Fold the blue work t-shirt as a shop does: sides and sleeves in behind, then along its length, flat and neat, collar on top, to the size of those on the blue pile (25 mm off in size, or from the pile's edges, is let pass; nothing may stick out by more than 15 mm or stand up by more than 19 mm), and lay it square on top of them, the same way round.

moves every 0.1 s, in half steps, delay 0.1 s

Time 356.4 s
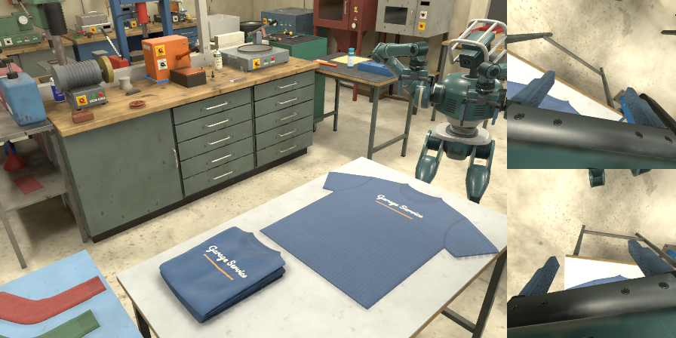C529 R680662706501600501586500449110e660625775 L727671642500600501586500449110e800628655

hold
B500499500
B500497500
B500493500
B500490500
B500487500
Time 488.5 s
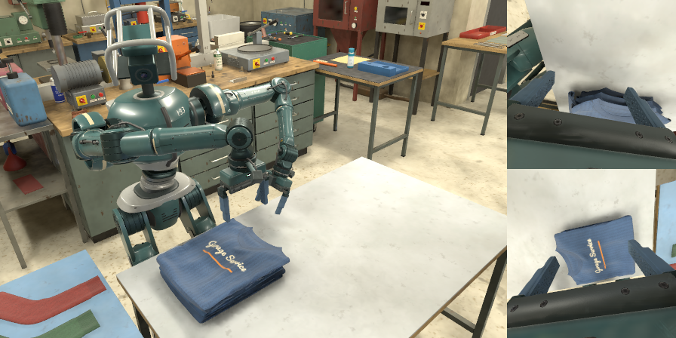C529 R488652462501600500421500439110e414604471 L503718566461587470561500421110e520629645

B499521500
B498526500
B498530500
B498533500
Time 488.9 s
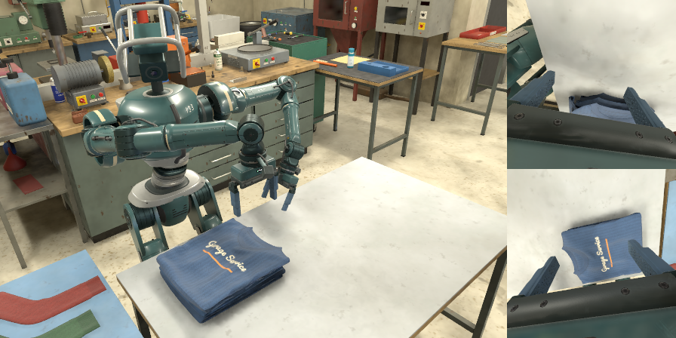C529 R496652470501600500421500439110e422604479 L511718573461587470561500421110e528629652

B498535500
B497535500
B498534500
B498532500
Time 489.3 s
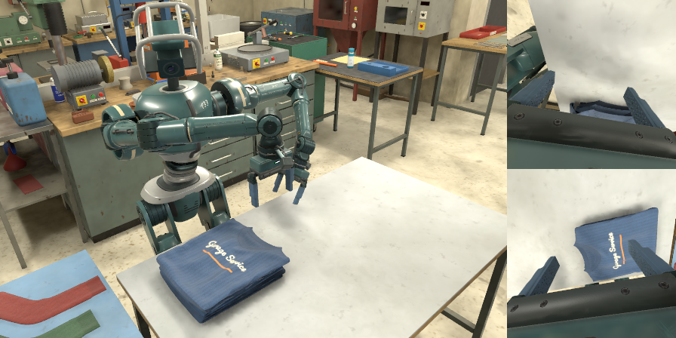C529 R508652480500600499421500439110e434604489 L523718583461587470561500421110e540629662

B498529500
L500500500 B498525500
B499520500
B499515500
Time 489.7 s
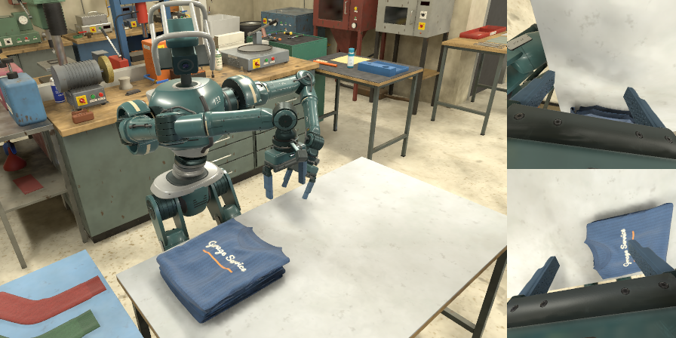C529 R516652488500600499421500439110e442604496 L532718591461587470561500421110e548628670

B499509500
hold
hold
hold
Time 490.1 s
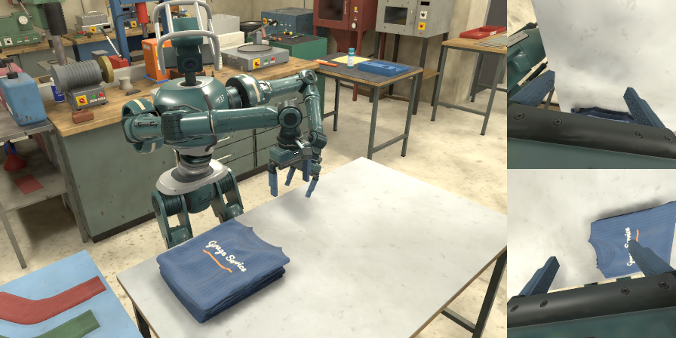C529 R518652489501600499421500439110e444604498 L533718592461587470561500421110e550628671

hold
hold
R495510509500492500500 L499500496
R488520516500484500494 L497500490
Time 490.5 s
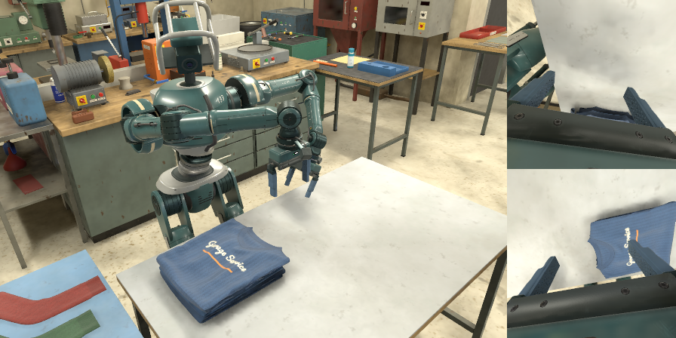C529 R518653490501600499422500437110e443604497 L533718592461587470561500421110e550629671

R483528521500480500500 L496500486498500502500
R483530523500478500496 L496498484
R482534527500476500500 L498498484498500502500
R480538529500474500495 L495498482
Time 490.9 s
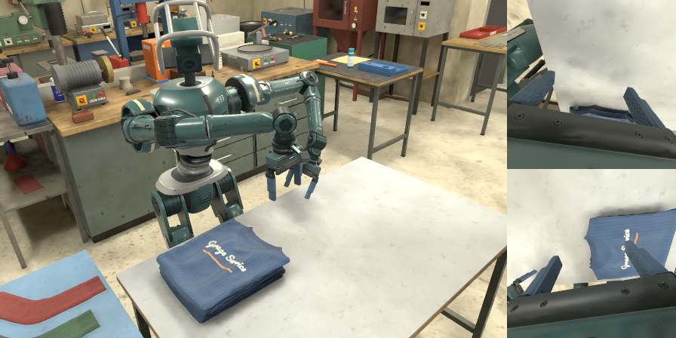C529 R514659495501600499433500425100e439606493 L532717589459586469561500421110e551630669

R478540529500472500500 L495500480498500502500
R476542532500468502495 L495500479
R477544534500468502500 L495500480498500502500
R475546536500466500495 L495498480498500502500
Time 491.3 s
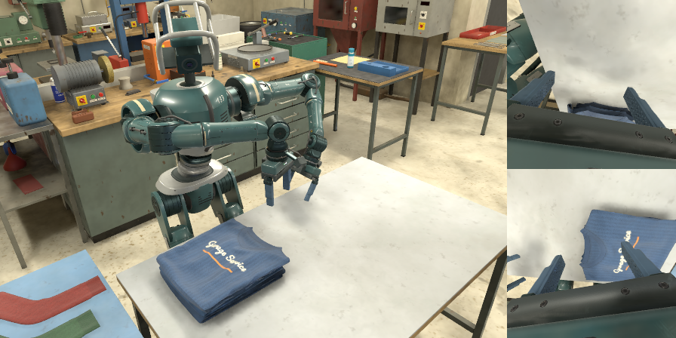C529 R509669502500600499453500412090e435610490 L531717584458585468561500421110e553632666

R475546536500466500500 L495498479498500502500
R473548536500466500495 L495500477498500502500
R473550536500464500500 L493500477496500503500
R473550538500464500494 L493500477496500503500
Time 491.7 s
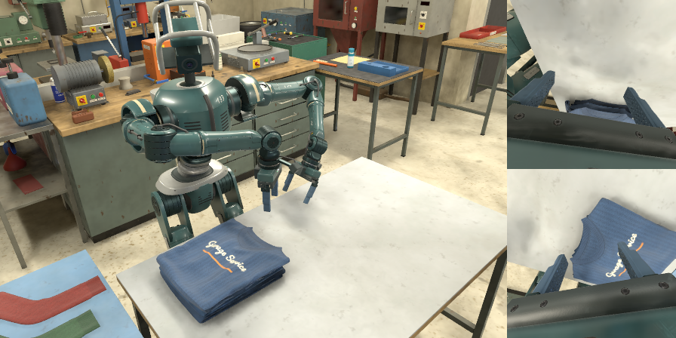C529 R503679510501600499477500403081e432614487 L530717579457584467561500421110e555634663

R474550540500464500500 L493500477
R473550538500464500495 L495498477498500502500
R473552538500464502500 L495498477498500502500
R473548536500464502495 L495498479498500502500
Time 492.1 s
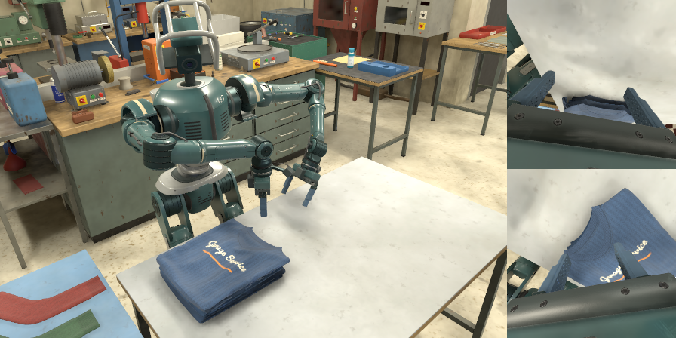C529 R497690519500600500505500400069e432619486 L528717574455582466561500421110e556636660

R475546536500466500500 L495500479498500502500
R475546536500466500496 L495500479496500503500
R475546536500468500500 L495498479
R477544534500468500496 L495498480498500502500
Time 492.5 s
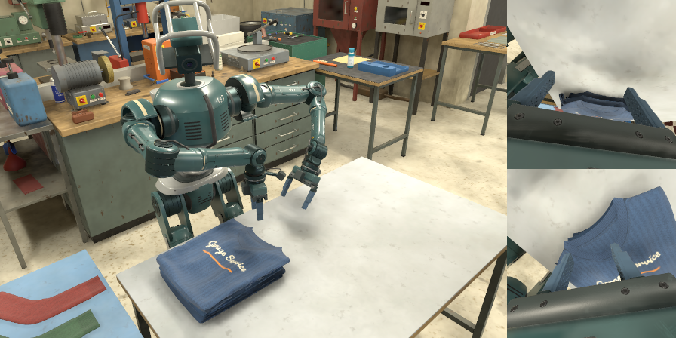C529 R492700527500600500530499405060e433624486 L527717570454581464561500421110e558638656

R478540531500470500500e509512505 L495500480498500502500
R480538529500472500496 L495500482498500502500e506506483
R482534527500474500500 L496498484498500502500
R483532525500478500500 L498498486
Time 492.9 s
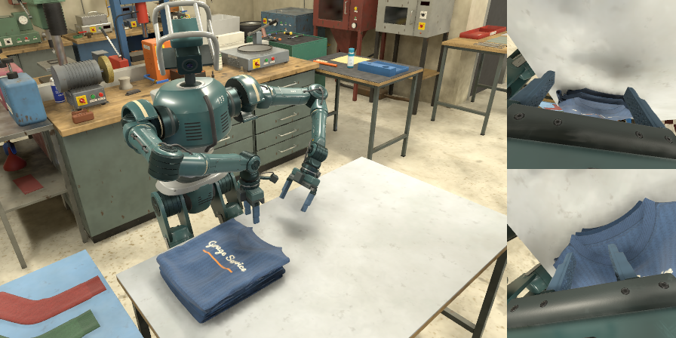C529 R488709533501600500550499414052e435627487 L526716566452580463561500421110e559640653

R483530523500480500500 L496502486
R486524518500482500500 L498500488498500502500
R492514511 L499500494
R497504505500498500497
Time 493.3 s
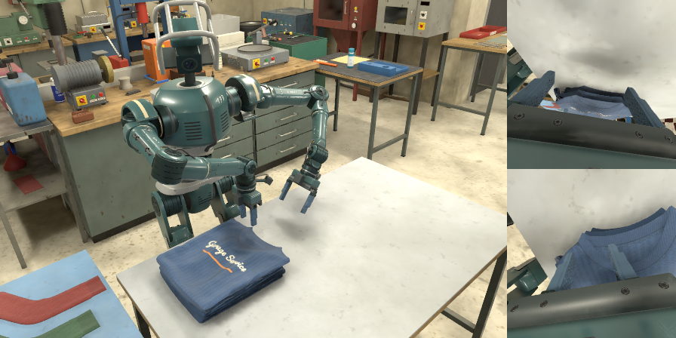C529 R485714537501600500561499420052e436630488 L526717564451579463561500421110e559641652

hold
hold
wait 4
R502498498
hold
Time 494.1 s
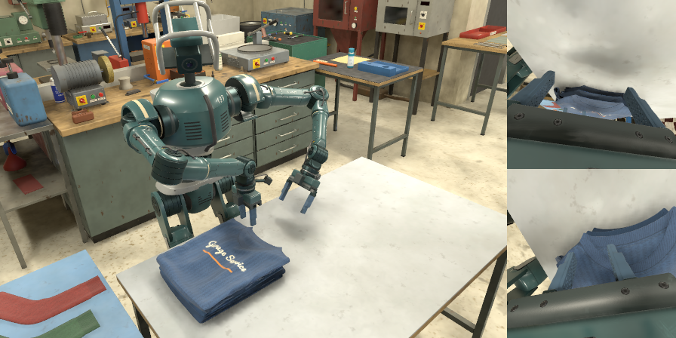C529 R485714537501600500560499420049e436630488 L526717564451579463561500421110e559641652

R500500500
hold
hold
R500512500
R500524502
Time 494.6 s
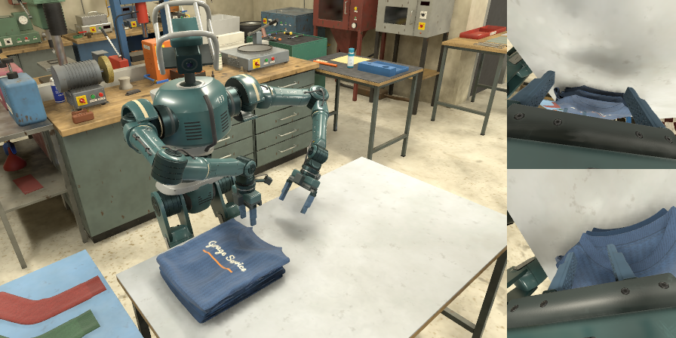C529 R485714537501600500560499420049e436630488 L526717564451579463561500421110e559641652

R500528502
R500528502
R500528500
R500526500
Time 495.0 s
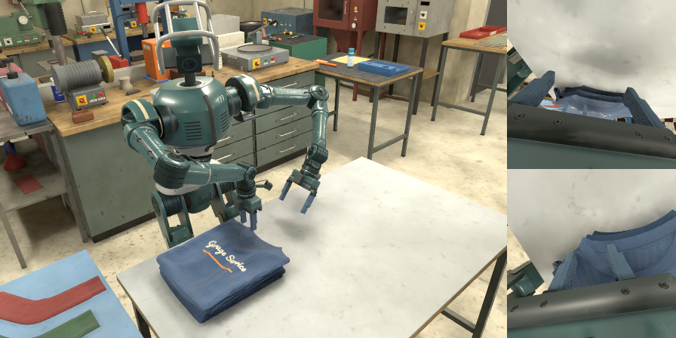C529 R485721538501600500560499420049e437634489 L526717564451579463561500421110e559641652

R500516500
hold
R500500500
hold
hold
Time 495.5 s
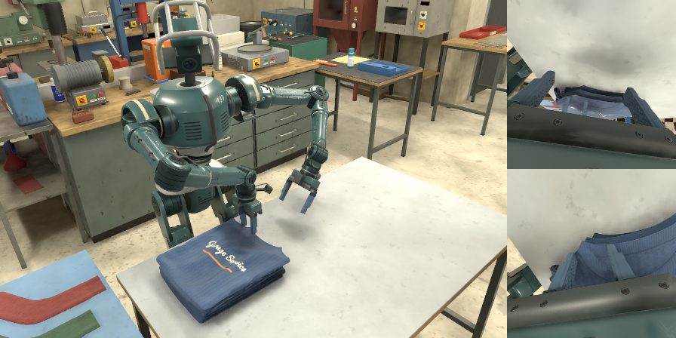C529 R485723538501600500560499420049e437636489 L526717564451579463561500421110e559641652

R500504500
R500506500
R502508500
R502508500
R500508500
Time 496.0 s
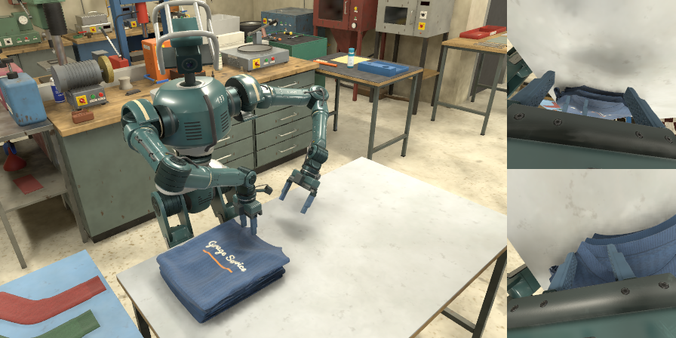C529 R485724537501600500560499420050e437637489 L526717564451579463561500421110e559641652

R500506500
R500506500
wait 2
R500498502
R500490502500500500492
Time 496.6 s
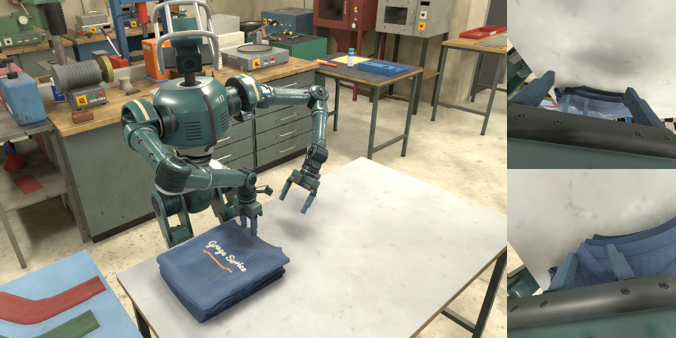C529 R485724537500600500560500420049e438637490 L526717564451579463561500421110e559641652

R500488500
hold
R500496500
R500498500498500500493
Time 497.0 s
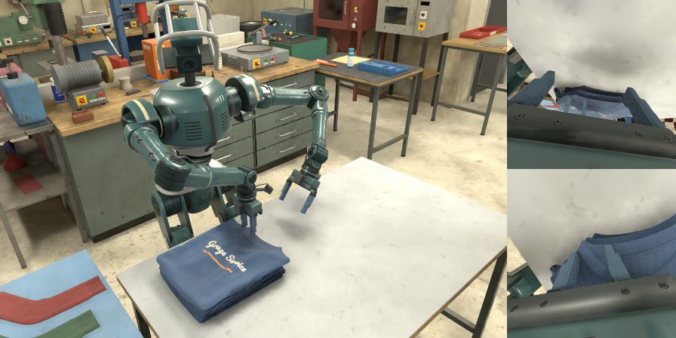C529 R485723538500600500560500420042e437636489 L525717564451579463561500421110e559641652

R500500500
R500504500
R500506500
R500510500
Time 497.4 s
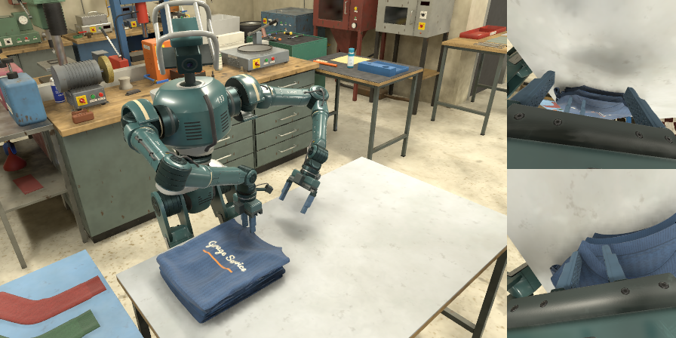C529 R485723538500600499560499420035e438636490 L526717564451579463561500421110e559641652

R500510500
R500508500
hold
R500504500
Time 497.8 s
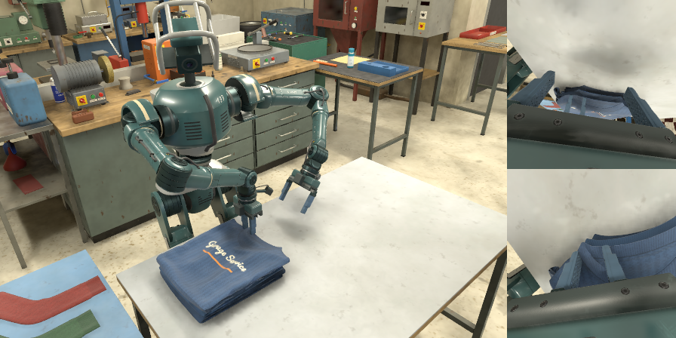C529 R485724538500600499561499420034e438637490 L526717564451579463561500421110e559641652

R500504500500500500494
hold
hold
hold
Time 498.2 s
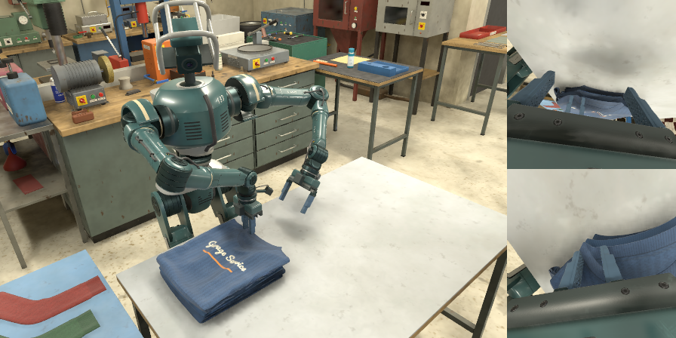C529 R485724538500600499561499420029e438637490 L526717564451579463561500421110e559641652

R500504498500500498495
hold
hold
R500504498500500500500
R500504498500500500495
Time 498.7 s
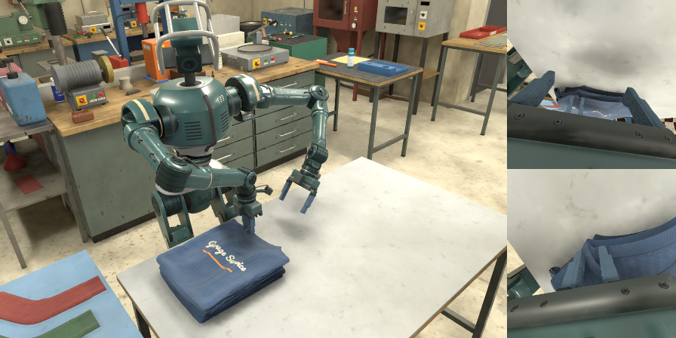C529 R485724538500600499561499420024e438637490 L526717564451579463561500421110e559641652

hold
hold
hold
R502504498500500500495
hold
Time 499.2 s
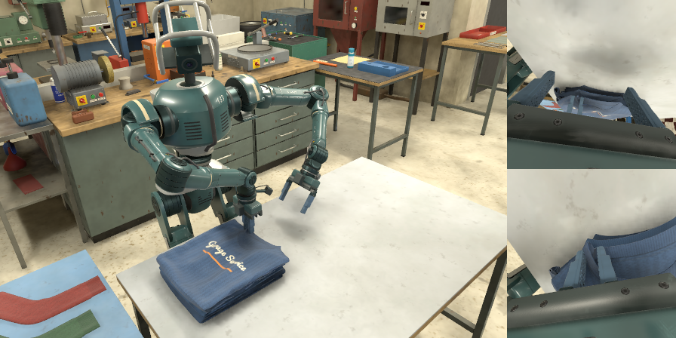C529 R485724538500600500561499420015e438637490 L525717564451579463561500421110e559641652

hold
R500504498500500500495
hold
hold
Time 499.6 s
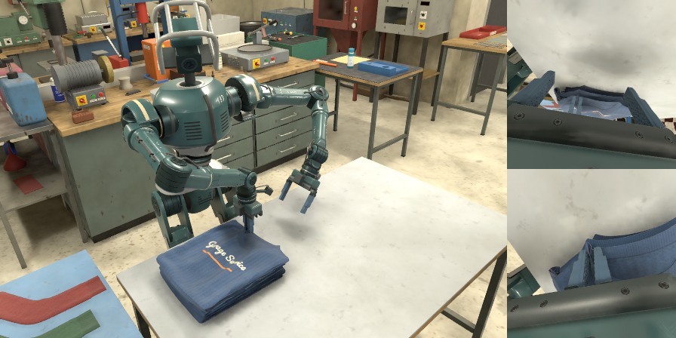C529 R485724538500600500561500421009e438637490 L526717564451579463561500421110e559641652

R500504498500500498497
hold
R500504500500500500504
hold
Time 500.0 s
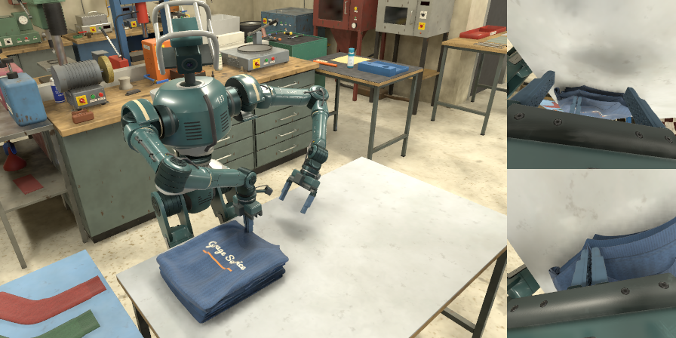C529 R485724538501600500561499421004e437637490 L526717564451579463561500421110e559641652

R500504500500500500495
hold
hold
hold
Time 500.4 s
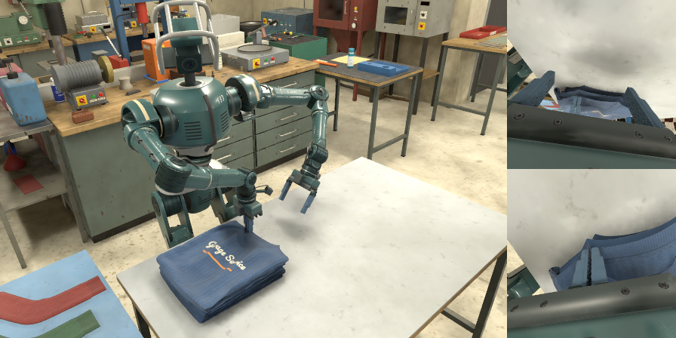C529 R485724538501600500561499420003e437637490 L526717564451579463561500421110e559641652

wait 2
R498492498502500498500
R495482497503500495500
R495476497503500495500
R495474497505500493500
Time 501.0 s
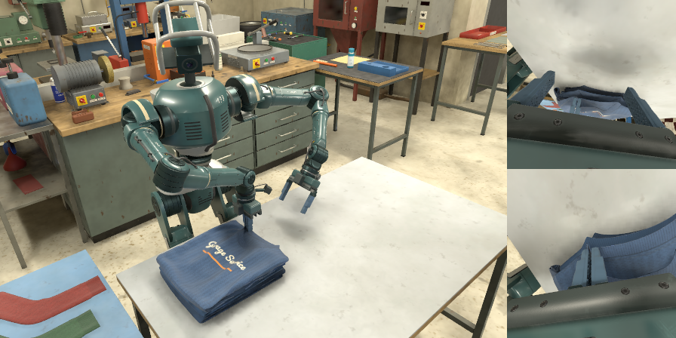C529 R484722537503600501561499420003e435635488 L526717564451579463561500421110e559641652

R491472491507500491500
R484472488510500488500
R482472486512500486500
R484472486510500486500
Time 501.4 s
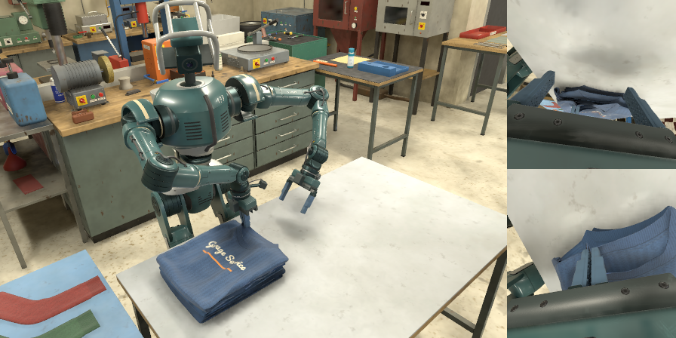C529 R482716535511599507560499420003e425632483 L526717564451579463561500421110e559641652

R484472486510498486500 L500500500
R482472486510498488500
R482472486510500488500
R484472486510500486500
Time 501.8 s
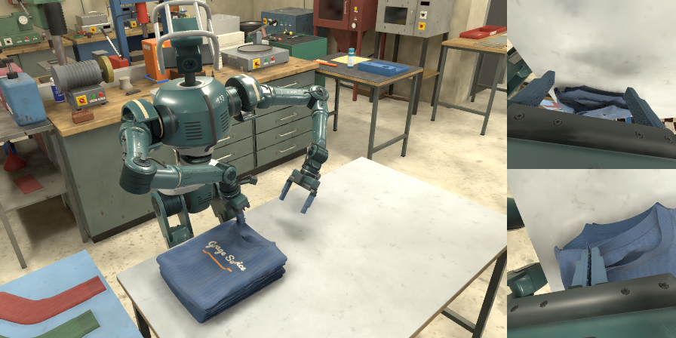C529 R478710532520597515561499421003e411630479 L526717564451579463561500421110e559641652

R484472486512500486500
R484474488510500486500e438490493
R489484494507500493500e465490497
hold
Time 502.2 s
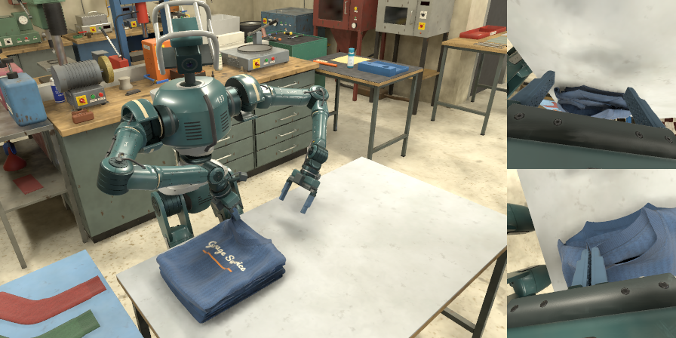C529 R474704530530593522560499420003e399628477 L525717563451579463561500421110e559641652

hold
hold
hold
hold
L501502480
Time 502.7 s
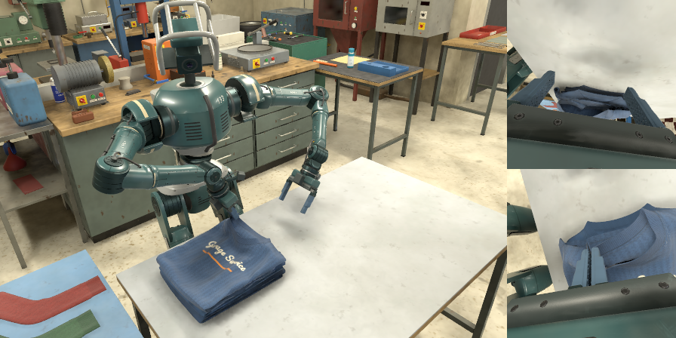C529 R474704530530593522561500420003e399628477 L525717564451579463561500421110e559641652

L502506459498500502500
L504506443497500505500
L505508437497500505500
L506508428497500505500
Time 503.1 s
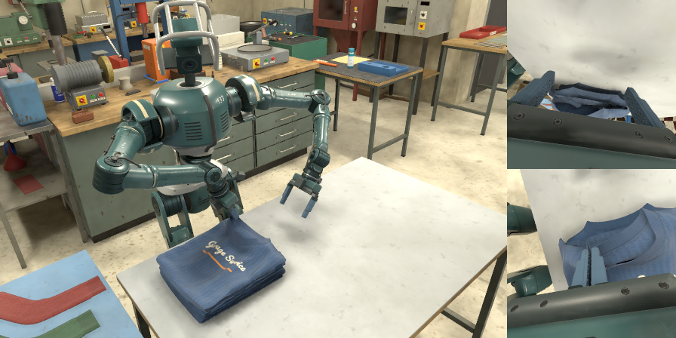C529 R474704530530593522561500420003e400628477 L526718554449577462561500421110e561645642

L507508422497500505500
L505508421495500505500
L505510421495498505500
L505510426497498505500
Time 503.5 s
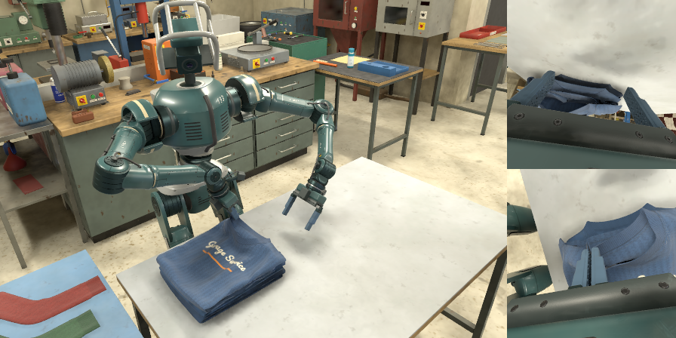C529 R474704530530593522561500420003e400628477 L527720537446574459561500420110e561652628

L504508433496500503500
L506506443496500503500
L504504455
L502504473498500502500
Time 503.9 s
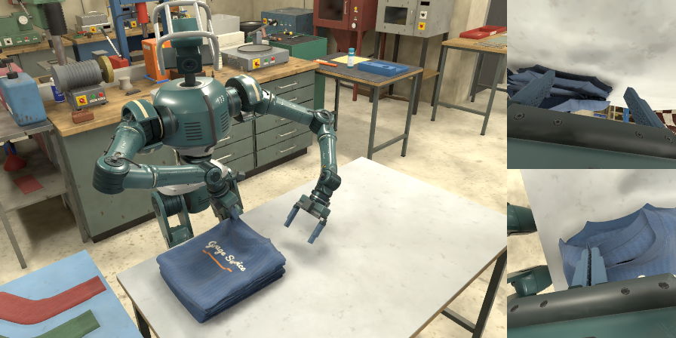C529 R474704530530593522561500420003e400628477 L528721524444571458561500421110e560656616

hold
hold
hold
hold
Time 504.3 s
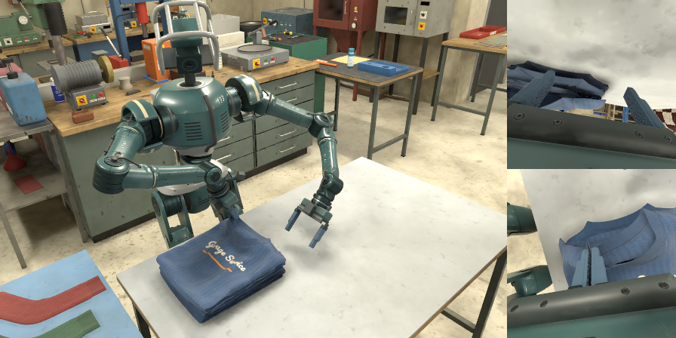C529 R474704530530593522561500420003e400628477 L528722521444571457561500421110e559657615

hold
L479498511500500500486
L459494524500500500471
L450492530
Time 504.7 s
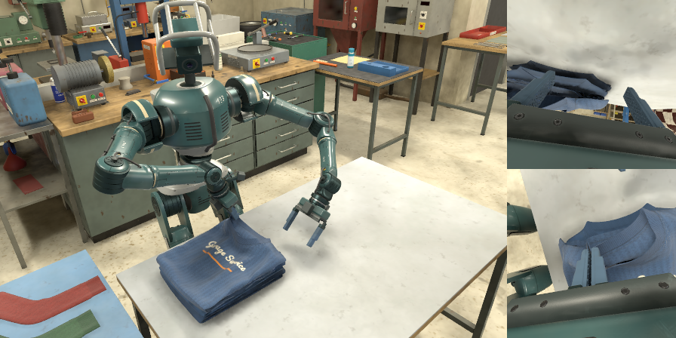C529 R474704530530593522561500420003e400628477 L524721524444571457561500421100e560656618

L451492527500500500467
L451494527
L451494527500500500471
L451492527
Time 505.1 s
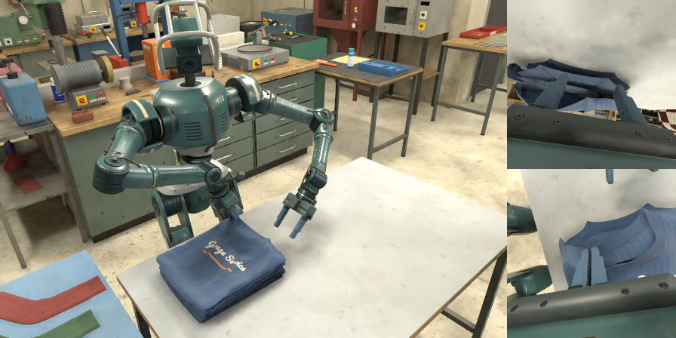C529 R474704530530593522561500420003e400628477 L513720530444571457561500421064e561654622

L451492527500500500474e503486510
L451494527e503488508
R500500500 L451494527500500500478e503492508
L452494529
